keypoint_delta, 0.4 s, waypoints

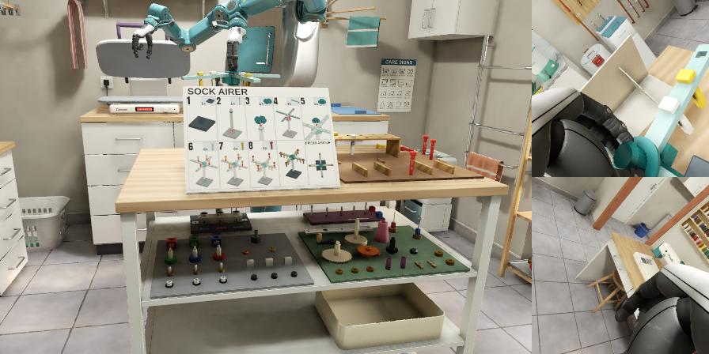R -547 -27 1863, -3 100 -4, -59 -5 -81, 27, tips 15 18 124, 15 76 125, 6 44 75. L -114 10 1469, 1 100 0, -6 0 100, 25, tips 16 -27 124, 24 -67 125, 6 -67 125. Base. Camera 1208, 1 27 96, 100 -2 0

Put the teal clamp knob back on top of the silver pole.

R500500500497500496503500503t500501500i500501500m500500500 L499501494510500485487500518t501486497i499508498m500505499 B499500500
